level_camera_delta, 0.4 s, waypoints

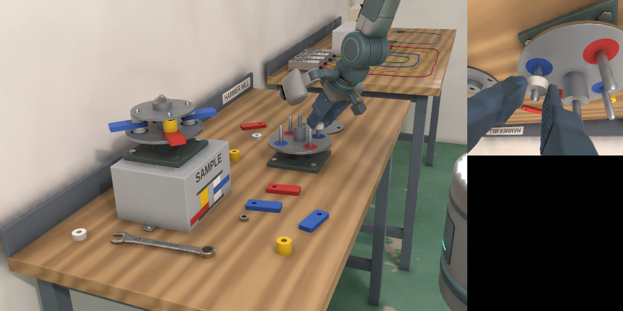R 182 432 1223, -35 80 48, -88 -10 -47, 23. Camera 530, -2 39 92, 100 4 0

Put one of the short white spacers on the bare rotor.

R500510500500500500490
